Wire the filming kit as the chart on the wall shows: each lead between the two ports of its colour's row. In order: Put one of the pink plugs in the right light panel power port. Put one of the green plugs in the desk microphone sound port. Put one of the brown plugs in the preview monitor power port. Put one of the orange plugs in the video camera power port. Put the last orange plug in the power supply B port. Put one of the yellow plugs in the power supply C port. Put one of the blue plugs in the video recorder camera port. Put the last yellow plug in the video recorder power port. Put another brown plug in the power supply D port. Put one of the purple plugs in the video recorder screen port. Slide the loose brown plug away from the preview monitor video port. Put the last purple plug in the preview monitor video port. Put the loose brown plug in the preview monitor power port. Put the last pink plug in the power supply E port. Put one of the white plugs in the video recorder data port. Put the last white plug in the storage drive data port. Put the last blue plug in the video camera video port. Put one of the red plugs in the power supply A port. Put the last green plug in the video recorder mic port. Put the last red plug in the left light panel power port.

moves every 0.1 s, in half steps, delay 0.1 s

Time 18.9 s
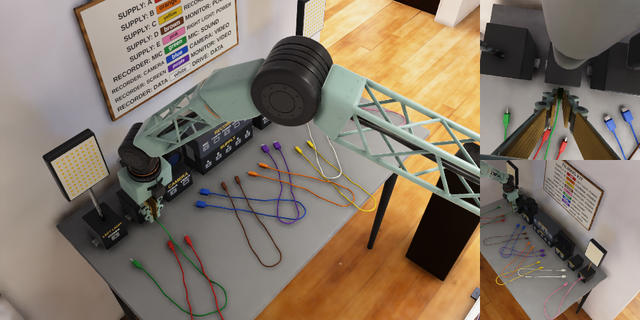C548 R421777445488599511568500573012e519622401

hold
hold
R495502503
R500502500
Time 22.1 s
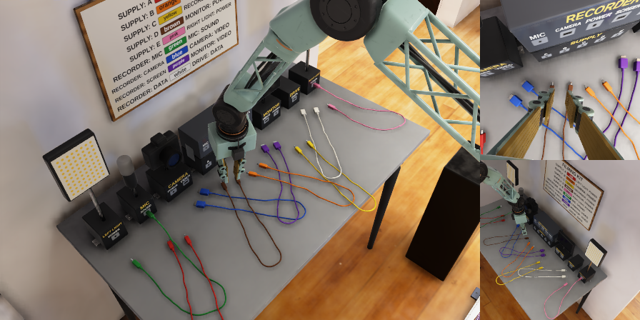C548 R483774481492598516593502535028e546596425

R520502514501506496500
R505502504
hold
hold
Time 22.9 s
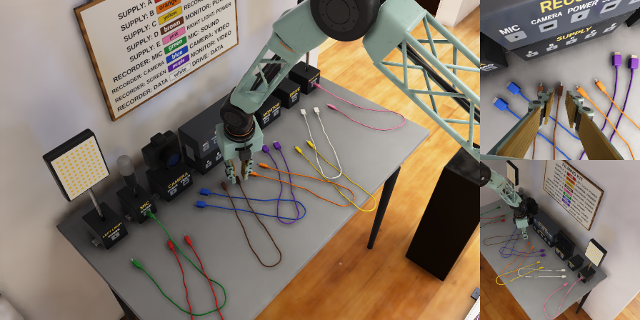C548 R487780483494599516594500535028e547599429

R499522504
hold
hold
R500500500502500501472
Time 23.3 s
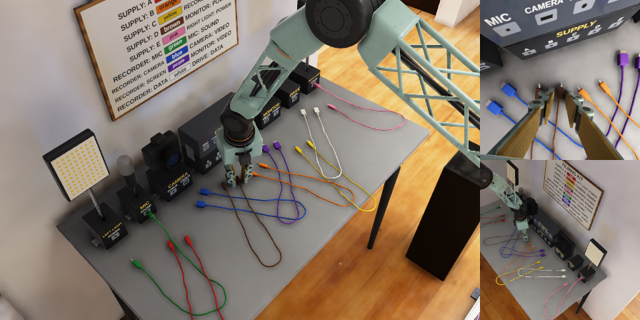C548 R487784484494599516594500534028e545603431

hold
R498498499500500500500
hold
R500500500
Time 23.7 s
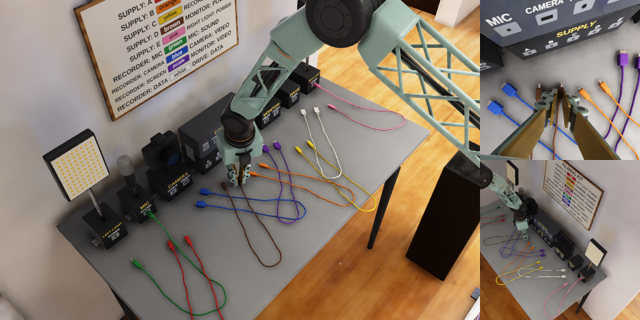C548 R486784484494598516594500534012e545603431

hold
hold
hold
R503478505
R511460515500498500500
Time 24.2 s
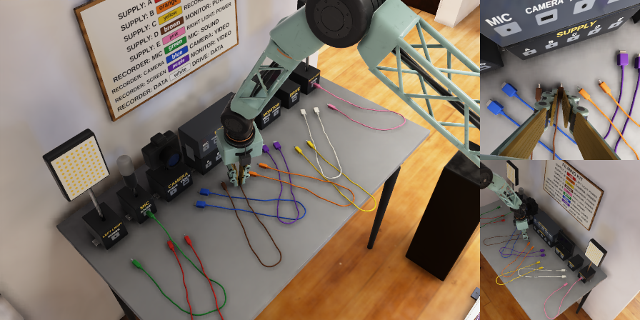C548 R486784484494598516594500534012e545603431

R530462542500492500500
R545480570498486499500
R557492585497482500500
R560494587500482500500
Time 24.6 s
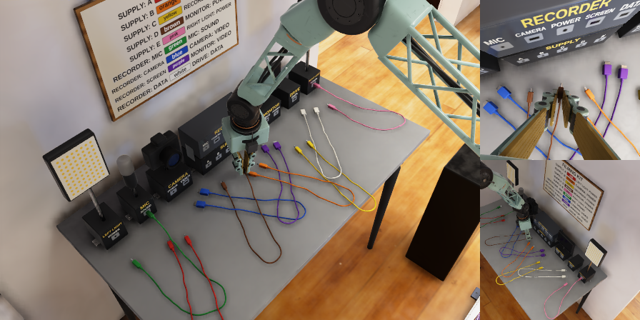C548 R492777493493598516592500540012e551598435

R558496589502484501500
R557496588503484500500
R557496588503484500500
R557496588503484500500
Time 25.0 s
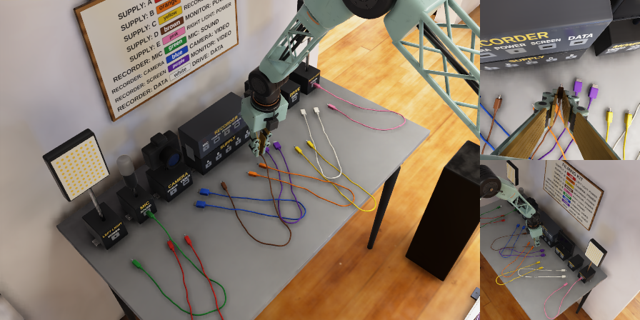C548 R507776514490599514584501554012e566600451

R558496586501484498500
R558496586503484500500
R557496588502484501500
R557496588502484501500
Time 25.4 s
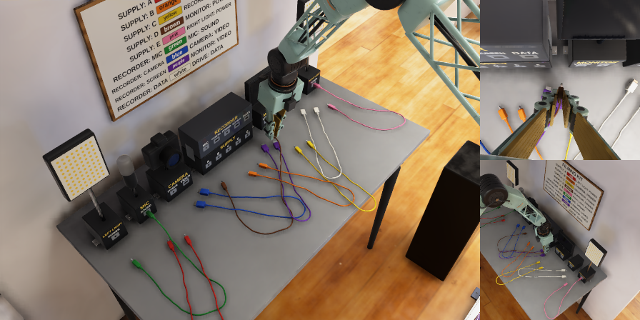C548 R518775531489599513578501563012e574602459

R551498582503484500500
R542504575503484500500
R519512555
R499516536
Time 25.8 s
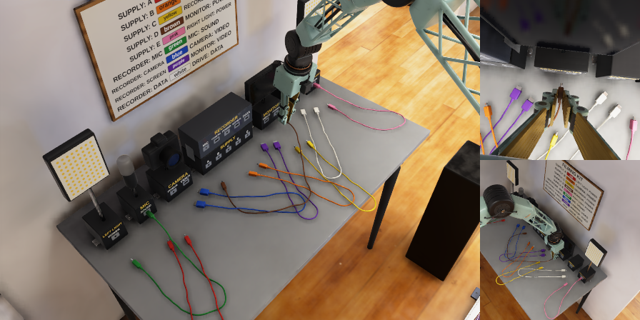C548 R529775549487599511569501572012e583607470

R493512518
hold
hold
hold
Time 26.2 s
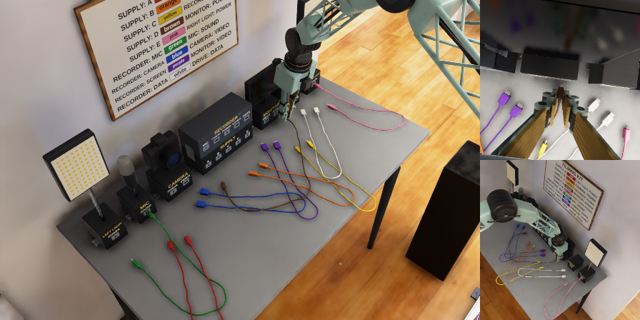C548 R529777554487599511569501573012e584612472

hold
hold
R497502503
R493502505
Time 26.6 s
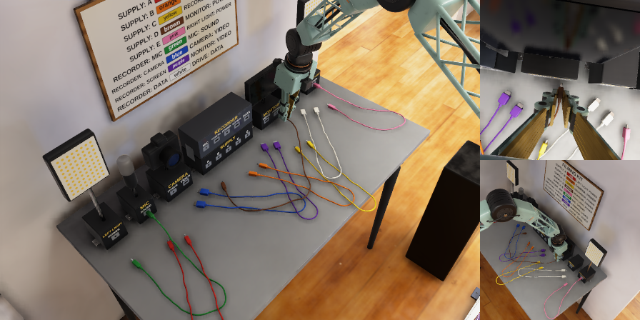C548 R529777554487598512569500573012e584611472

R491500508
R489500509
R492500506
hold
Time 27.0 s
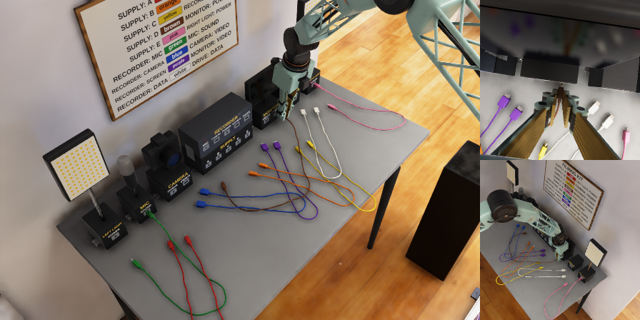C548 R527777555488599511569500573012e583613472

R499500502
hold
hold
R492500506
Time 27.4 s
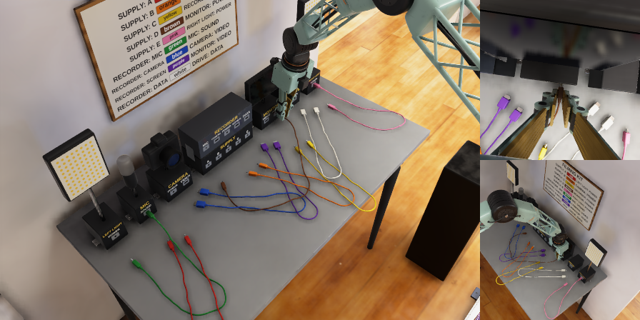C548 R527777556487599512569500573012e583613472

R487500512
R486500514
R486500514
hold
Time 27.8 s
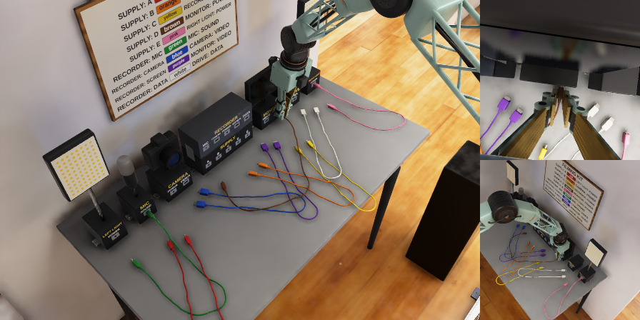C548 R525777557488599510569501573012e582615473

hold
R495500506
R499500502
R501500498
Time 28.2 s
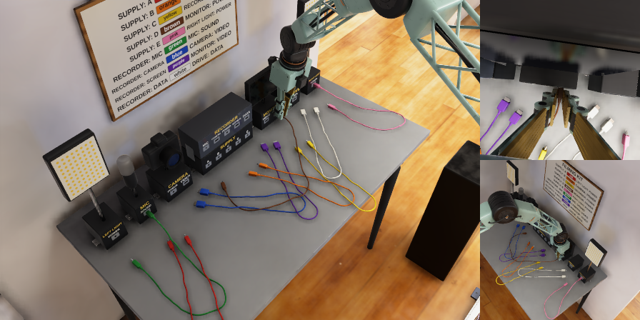C548 R525777557488599511569500573012e582615473

hold
R501498498
hold
R503500497
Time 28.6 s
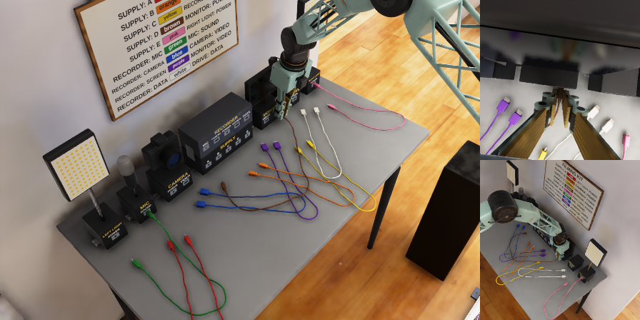C548 R525777557488599512569500573012e582615473

hold
R501498498498500499516
hold
hold
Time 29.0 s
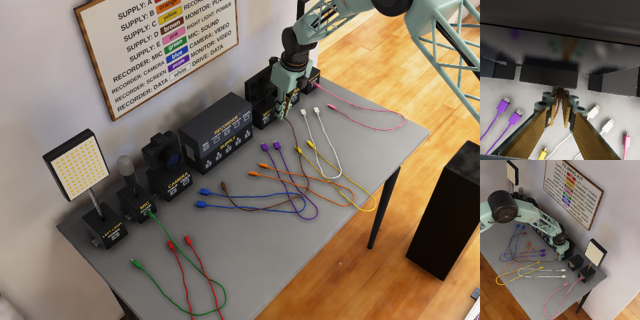C548 R525777557487598512569500573012e582614473

R501500498
hold
hold
hold
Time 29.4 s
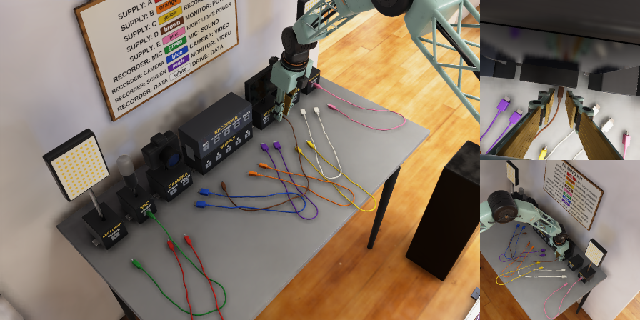C548 R526777557487598512569500573028e582614473

R503482490
R504468474500498500500
R493470447500490500500
R477488425498484499500
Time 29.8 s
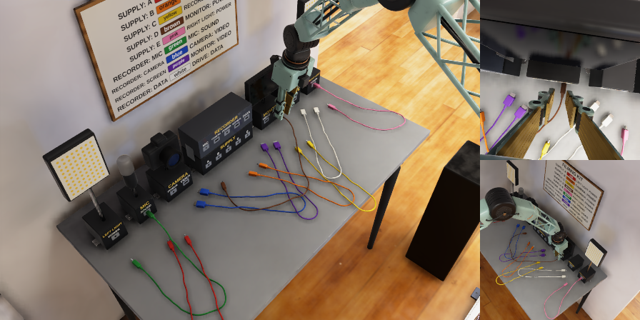C548 R526773553486598512567500574028e583610471

R467500412498482499500
R464500409498482499500
R466504408498480499500
R464504409498480499500
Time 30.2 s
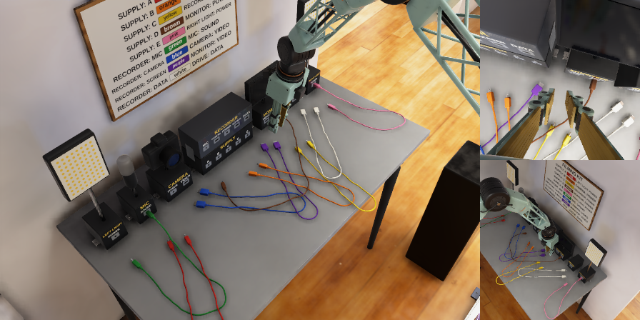C548 R519772533485598511557500582028e578601462

R464502409496482499500
R463504411496482499500
R464504409497480500500
R464504409497480500500
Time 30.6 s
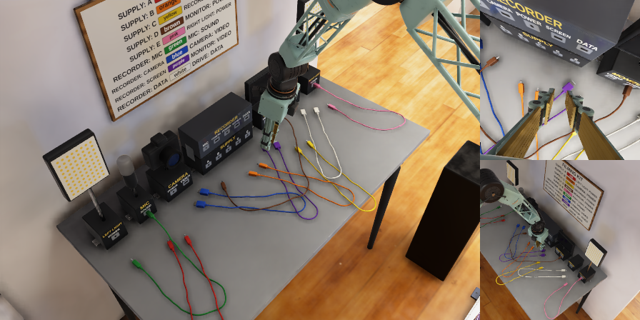C548 R511773513484598509544499590028e571596453

R468504415496482499500
R470504422496484499500
R477502441497488500500
R484502460497492500500
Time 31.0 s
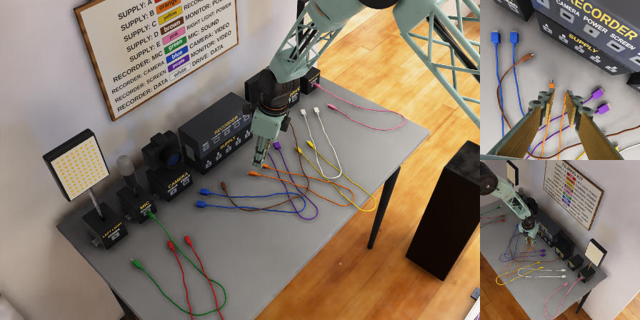C548 R504774495484598507532499595028e564593444

R491502482497496500500
hold
R502500501
hold
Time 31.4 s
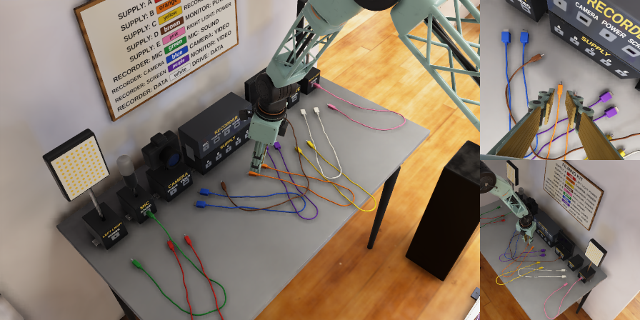C548 R503774492483598506530499595028e562592442

R500502500
R496520502500498500500
R495540503500494500500
R492548504500494500500
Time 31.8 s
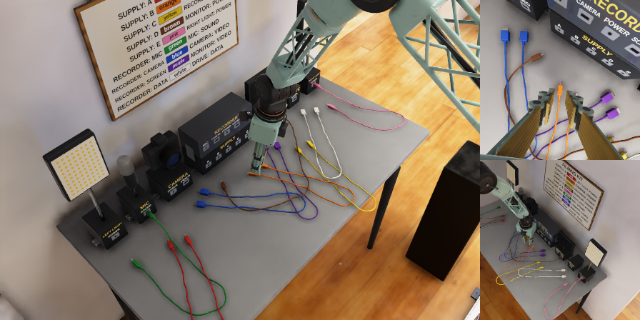C548 R502777492483598505528500596028e562593442

R495540503500496500500
R496522502
hold
hold
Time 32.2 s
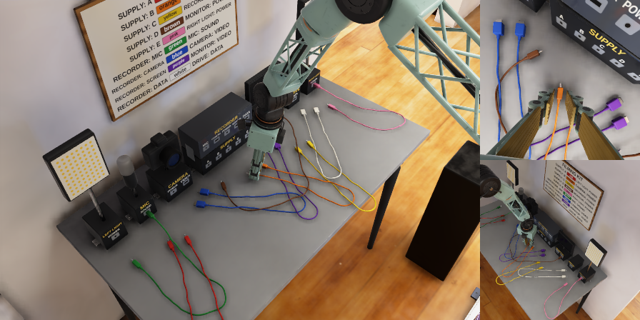C548 R501784492484599504526500597028e559601445

R500498500502500501472
hold
hold
hold
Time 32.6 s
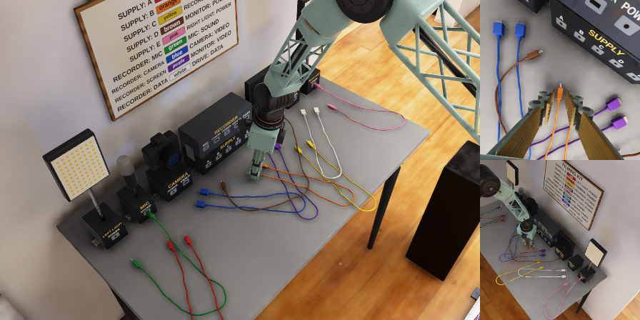C548 R501784493483598505526500597024e559600445

hold
hold
hold
hold
R497480497
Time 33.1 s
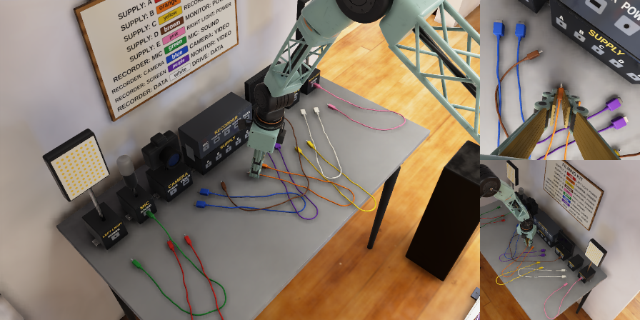C548 R501784492483598505526500597012e559600445

R487462491
R461462475498508499500
R433478461498518499500
R417488453500522500500
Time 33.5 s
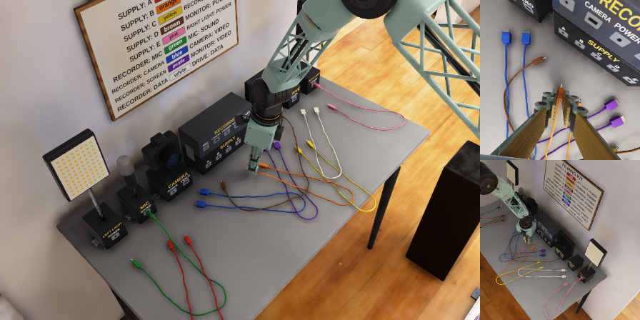C548 R497778490483598505528500596012e559596441

R414490450502522501500
R412494452502522501500
R412496449502522501500
R412496449502520501500
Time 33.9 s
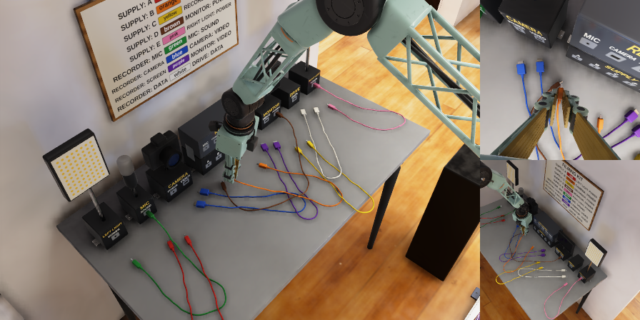C548 R479776479485599508544500590012e548598430

R414496450500520503500
R414496450500522503500
R415494449500522503500
R421500457500520503500
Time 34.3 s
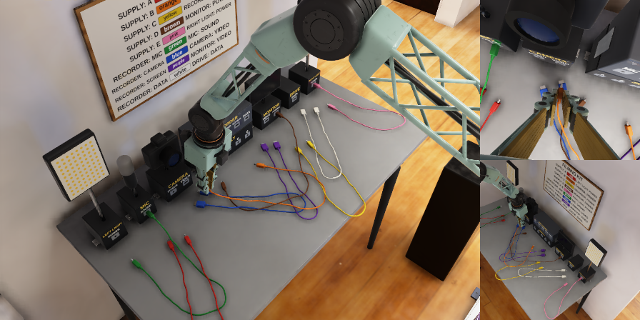C548 R459775468487599510559499581012e537603419

R431506470500518503500
R445510487
R465514501502502504500
R484512507
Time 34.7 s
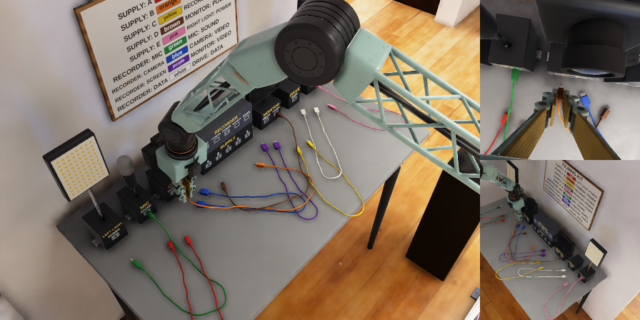C548 R444776462489599512568499573012e529611413

hold
hold
hold
hold
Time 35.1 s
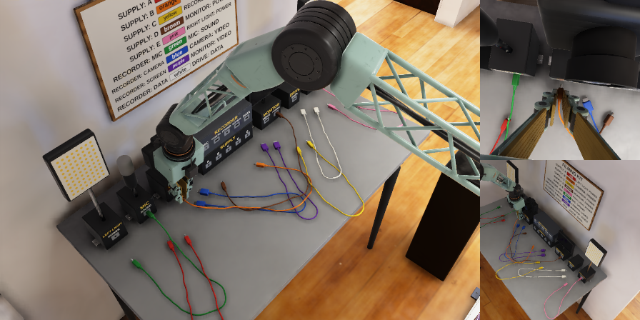C548 R442777462487598513568500573012e529612413

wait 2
R497502503
R492502506
R489502509
R488500511
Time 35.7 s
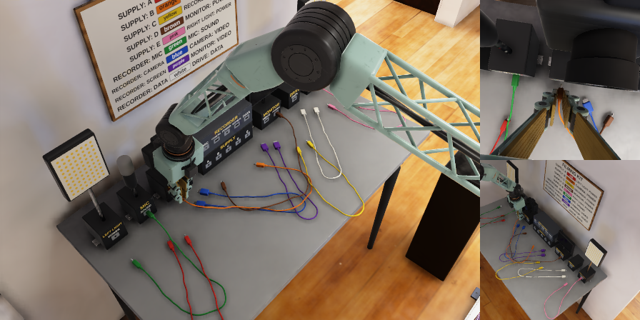C548 R441777463487598512568500573012e528613413

hold
hold
R497500503
hold
